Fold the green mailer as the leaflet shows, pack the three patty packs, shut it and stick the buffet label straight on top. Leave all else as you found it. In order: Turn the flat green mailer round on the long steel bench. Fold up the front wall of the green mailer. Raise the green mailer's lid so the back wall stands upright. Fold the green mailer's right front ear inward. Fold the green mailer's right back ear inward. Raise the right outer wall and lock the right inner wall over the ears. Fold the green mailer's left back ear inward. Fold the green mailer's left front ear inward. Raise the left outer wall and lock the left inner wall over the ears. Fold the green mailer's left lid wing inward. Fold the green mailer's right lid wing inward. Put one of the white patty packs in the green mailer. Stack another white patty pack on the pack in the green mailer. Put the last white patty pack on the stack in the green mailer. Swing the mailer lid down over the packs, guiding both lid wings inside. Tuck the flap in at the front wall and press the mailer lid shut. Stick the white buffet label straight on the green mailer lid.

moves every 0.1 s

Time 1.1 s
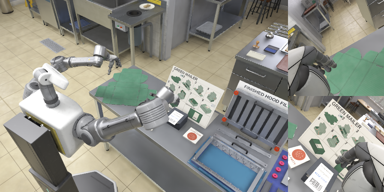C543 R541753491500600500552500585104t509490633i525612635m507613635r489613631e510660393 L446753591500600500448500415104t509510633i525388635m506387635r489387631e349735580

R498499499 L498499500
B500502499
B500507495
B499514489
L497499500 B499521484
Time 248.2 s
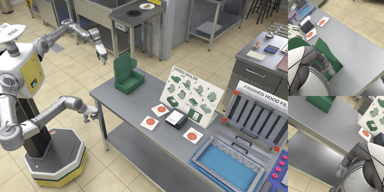C543 R417779488490599491575514565011t516531622i518570624m507547580r489543571e344722410 L413767636491599511436486575039t513487628i517411629m507453580r489457571e334724705

B501458523
B501464520
B501469518
B501476514
B501481510
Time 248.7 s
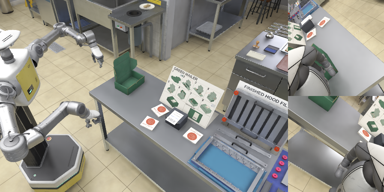C543 R422780479490599490570514571011t516531622i518570624m507547580r489543571e354722397 L406767626490599511430486570039t513487628i517411629m507453580r489457571e323724691

B500488506
B500494503
B501497502
B503495503
B505490506
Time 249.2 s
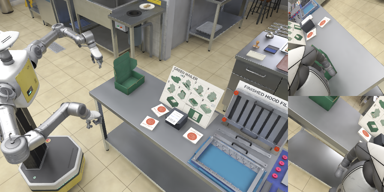C543 R423779478491599490569514572011t516531622i518570624m507547580r489543571e357722394 L405767625490599510429486569039t513487628i517411629m507453580r489457571e321724687

B507484508
B510479511
B513475514
B515470517
B517466519
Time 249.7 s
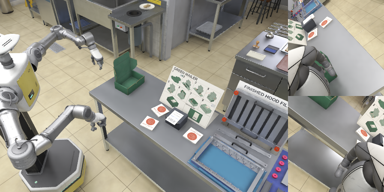C543 R431779473491599489565514574011t516531622i518570624m507547580r489543571e369722386 L407767619490599510426486565039t513487628i517411629m507453580r489457571e321724678

B520462521
B522458523
B524453525
B526450527
B528446530
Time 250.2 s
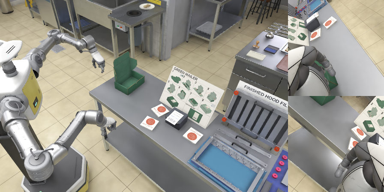C543 R449779464492599489559514580011t516531622i518570624m507547580r489543571e394722372 L411767607489599509420486559039t513487628i517411629m507453580r489457571e321724658

B529444531
B530441532
B532438534
B534436535
B535434536
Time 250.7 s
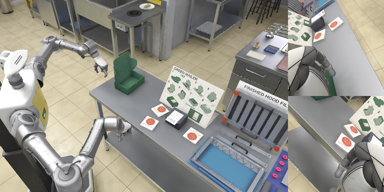C543 R473779454493599488549514586011t516531622i518570624m507547580r489543571e430722357 L419767592488599507414486549039t513487628i517411629m507453580r489457571e323724632

B535433537
B536433538
B537432538
B537431538
B536431538
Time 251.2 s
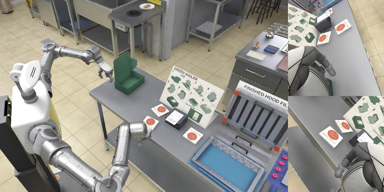C543 R503779446495599487537514592011t516531622i518570624m507547580r489543571e473722344 L431767576487599506408486537039t513487628i517411629m507453580r489457571e330724603

B536431538
B536432538
B535433537
B534435536
B534436535
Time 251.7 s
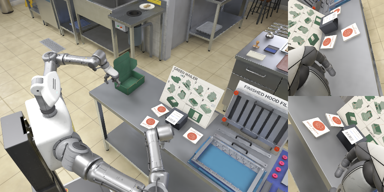C543 R533780443497599487524514596011t516531622i518570624m507547580r489543571e517722338 L444767561486599504404486524039t513487628i517411629m507453580r489457571e340724574

B533438534
B531441533
B529444531
B528447530
B526450528
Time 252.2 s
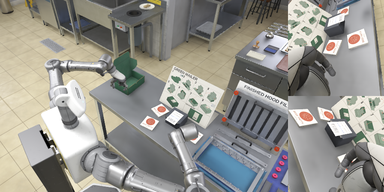C543 R560780444498599486512514598011t516531622i518570624m507547580r489543571e556722337 L458767551486599502402486513039t513487628i517411629m507453580r489457571e353724552

B524454525
B522457523
B520461521
B517465519
B515470516
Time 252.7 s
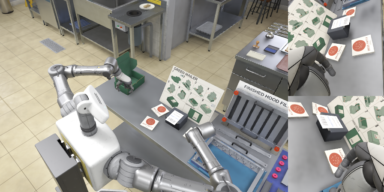C543 R578780446499599486504514599011t516531622i518570624m507547580r489543571e583722339 L468767544486599501401486504039t513487628i517411629m507453580r489457571e363724536

B512475514
B510480511
B508485509
B506490506
B503494503
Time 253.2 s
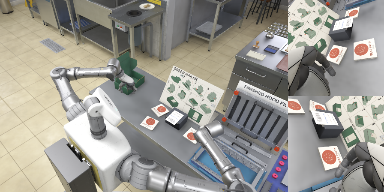C543 R587780447500599486500514599011t516531622i518570624m507547580r489543571e595722341 L472767542486599501401486501039t513487628i517411629m507453580r489457571e368724530

hold
hold
hold
hold
hold
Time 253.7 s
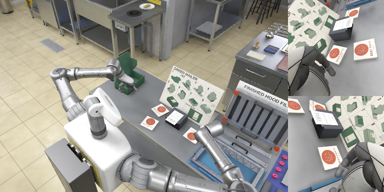C543 R587779447500599486500514599011t516531622i518570624m507547580r489543571e596722341 L472767541486599501401486501039t513487628i517411629m507453580r489457571e368724529

hold
hold
hold
Lt500502501i500496500m500500501
Lt497514503i501482498m499493512r500499507
Lt495530501i504465492m498466537r498486534
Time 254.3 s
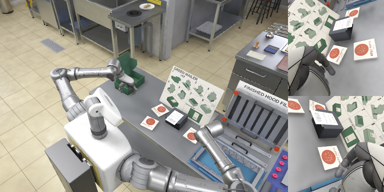C543 R587779447500599486500514599011t516531622i518570624m507547580r489543571e596722341 L472767541486599501401486501047t512492630i517405629m507452584r489457573e368724529

Lt494544489i507458485m499428537r496443549
Lt496535486i507468487m501420517r496409530
Lt498521485i505481490m502443497r500418502
Li502492495r503455487
Lm500488495r503485491
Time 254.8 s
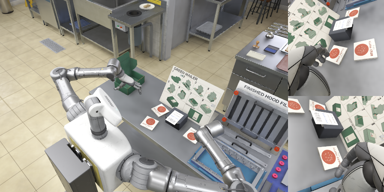C543 R587779447500599486500514599011t516531622i518570624m507547580r489543571e596722341 L472767542486599501401486501104t506538616i525359613m506365616r487362612e368724529

Lt500500499i500500501m500495499r502497499
R506496488500503500500 L504501499500495500500t500495503i500505504m500501503r501504504
R515492470499509500500 L511503499501488500500t501493507i500508508m500507508r500508508
R522488457499513501500 L517505498502483499500t501490509i500510509m500510509r500510509
R525487453499514501500 L519505498502481499500t501489508i500511509m500511509r500511509
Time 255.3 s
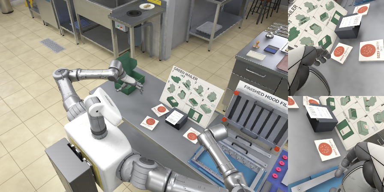C543 R592777438498599485511515598011t516531622i518570624m507547580r489543571e593717331 L476768542486599499402486486104t506531622i525365620m506366621r489366617e371727531

R525487453499514501500 L519505499502481499500t501488505i500511508m500511508r500511509
R525487455499514500500 L518505499502481499500t501491504i500511508m500511508r500511508
R524487455498513500500 L518506499502481499500i500511508m500511507r500510507
R524488454498513500500 L518506500502482499500t500498501i500505503m500505503r500505503
R524487455499513501500 L518506500502482499500t500499500i500505503m500504502r500504502
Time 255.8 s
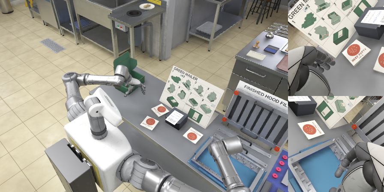C543 R605771414494599485534517593011t516531622i518570624m507547580r489543571e582702312 L486772542488599497412488453104t508518630i525381632m506382633r489382629e383737535

R524487455499514501500 L518505499502481499500t500497501
R524487454498514500500 L518505499502481499500t499504498m500501500
R523488454498514500500 L517505500502482500500t500494501i500506502m500503501
R524487455498513501500 L517506500502482500500t500497501i500501500m500499500
R524487455498513501500 L517506500502481499500t500492502i500503500m500501500
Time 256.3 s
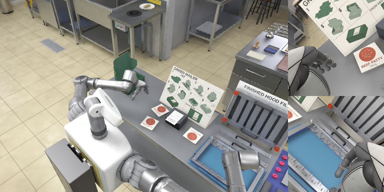C543 R618764391489598485555519581011t516531622i518570624m507547580r489543571e569689302 L496775542490599496433491427104t508514630i525387634m506385634r489384630e398746538

R524487455498514500500 L518506500502481499500t500490503i500504501m500502500
R523487455499514500500 L517505500502482500500t499489503i500506502m500504501e535508502
R517490466499510500500 L517505499502482500500t499491502e534500503
R507495483 L517505500502481499500t499508498i500494498m500497500e531493504
R500499497499501500500 L517506501502481499500e530490504
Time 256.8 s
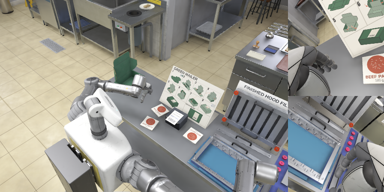C543 R628760373485598486570521569011t516531622i518570624m507547580r489543571e561682298 L506778542492600496462494408099t510504633i525390635m506387634r489384630e415749539

L516506501502481499500e530490503
L517506500502482499500e532492501
L517505500502482499500t500501500e532492500
L516505500502482500500e532491499
L516505500502481499500e532491498
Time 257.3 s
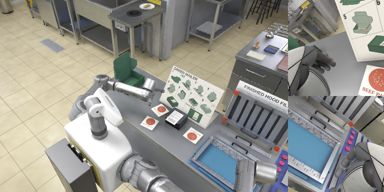C543 R628760373485598485570521568011t516531622i518570624m507547580r489543571e562682298 L515781542494600497491497400104t508514631i525384633m506384634r489384630e431744540

L516505501501481499500e531487498
L516505501501481499500e531482498
L517504501502481499500e532478497
L517505500502482499500e533480495
L516505500502482499500e533482493
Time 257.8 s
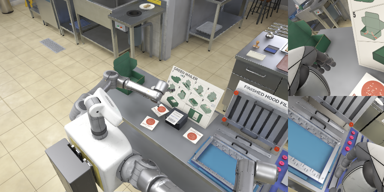C543 R628760373485598485570521568011t516531622i518570624m507547580r489543571e562682298 L524784543496600499525500403104t508514631i525384633m506384634r489384630e447735539

L516505500501482499500e531482492
L514507501501483499500e529486491
L512513500501485499500e527493490
R498498500 L509523500501489499500e521495491
L504535500501494500500e518493492
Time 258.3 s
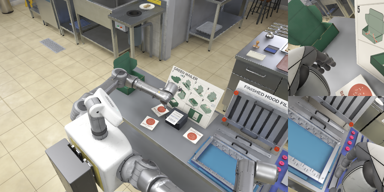C543 R628760373485598485570521569011t516531622i518570624m507547580r489543571e561682298 L533791543497600500554501416104t508514631i525384633m506384634r489384630e461729535

L500531500e511493495
L499515500e506497497
L498502500500500499500e502500499
hold
hold
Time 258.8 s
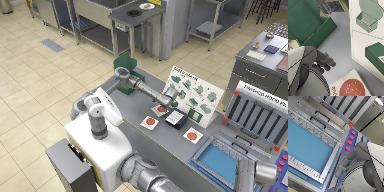C543 R628760373485598485570521569011t516531622i518570624m507547580r489543571e561682298 L533800543497600500556502417104t508514631i525384633m506384634r489384630e463727534

hold
hold
R499499501 L499499501
hold
R498499501
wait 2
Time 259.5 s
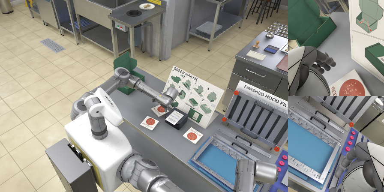C543 R628760373485598485570521569011t516531622i518570624m507547580r489543571e562682298 L533800544498600500556502417104t508514631i525384633m506384634r489384630e463727534

L498510500
L497520500500499500500
L497524500
L498519500
L498516499
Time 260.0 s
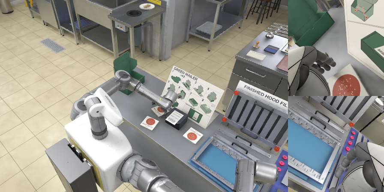C543 R628760373485598485570521569011t516531622i518570624m507547580r489543571e562682298 L533807544497600500557502418104t508514631i525384633m506384634r489384630e464733533

L499512499
L499507500
hold
hold
Lt500498501i500501501m500502501r500502501
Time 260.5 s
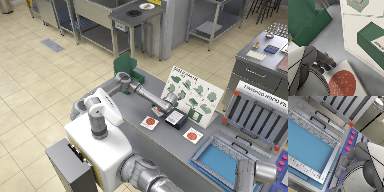C543 R628760373485598485570521569011t516531622i518570624m507547580r489543571e562682298 L533812544497600500557502418104t508514631i525384633m506384634r489384630e464735532

Lt501495502i500504502m500505501r500505502
Li500505502m500505501
Lt500496502i500505502m500505501r500504501
Li500503501r500505500
Lt500498501i500504501m500506501
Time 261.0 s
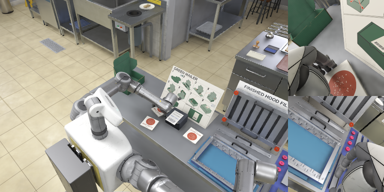C543 R628760373485598485570521569011t516531622i518570624m507547580r489543571e562682298 L533812544497600500557502418103t509509633i525389635m506390635r489390631e464735532

Lt500497500i500505500r500504500
Lt501495500i500504500m500505500r500505500
Lt500499500i500498500m500505500r500505500
Lm500505500r500499500
Lt500494501i500502500m500501500r500501500
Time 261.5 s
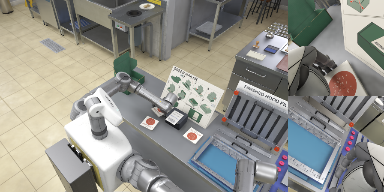C543 R628760373485598485570521569011t516531622i518570624m507547580r489543571e562682298 L533812544497600501557502418101t509509633i525390636m506394635r489394631e464735532

Lt501486502i500508500m500502500r500502500
Lt501481503i500510501m500504501
Lt500481502i500509501m500506500r500504501
Lt500481502m500507500
Lt500482501r500505501
Lt500482502r500504501
Lt500482502
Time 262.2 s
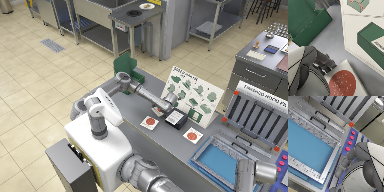C543 R628760373485598485570521569011t516531622i518570624m507547580r489543571e562682298 L533812544497600500557502418094t510505633i525395636m506394635r489394631e464735532

Lt500482502
Lt500482502r500503500
Lt499482502
Lt499482502
Lt499482502
Lt499482502r500504501
Lt499482502
L498498500t499482502
L498495500t499482502r500503500
L499490500t499482502
L499486500t499482502
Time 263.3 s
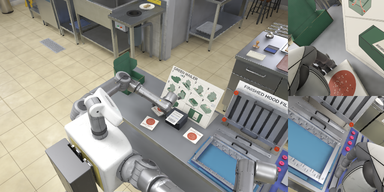C543 R628760373485598485570521569011t516531622i518570624m507547580r489543571e562682298 L533809544497600500557502418094t509505633i525395636m506394635r489394631e464734532

L499483500t499482502r500504501e503489501
L499479499t499483502e501485502
L499475499t498483502e500486502
L498473500t498482502r500503500e501479502
L497473502t498482502e503473501
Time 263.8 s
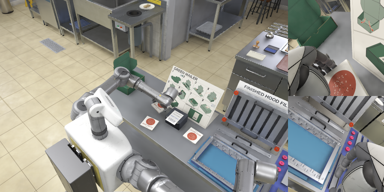C543 R628760373485598485570521569011t516531622i518570624m507547580r489543571e562682298 L533799543498600500557502418095t509505633i525395636m506395635r489394632e463726534

Re503505500 L493476507500503500500t498482502e495475504
L488480515500506500500t498483502i499509502
L480487524500510500500t498483502r500504501
L476489531500513500500t498483501
L471493535500515500500t498482502i500509501
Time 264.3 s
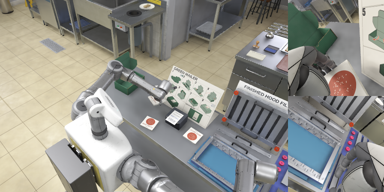C543 R628760373485598485570521569011t516531622i518570624m507547580r489543571e562683298 L524790554497600501543502410095t509506633i525395636m506395635r489394632e453717539

L471493536500516500500t498482502r500503500e460488512
L471494535500516500500t498482502e460493510
L472493535500515500500t498482502e457497509
R499499500 L472495535500515499500t498482502i499508501e459497506
L473495535500516499500t498482502
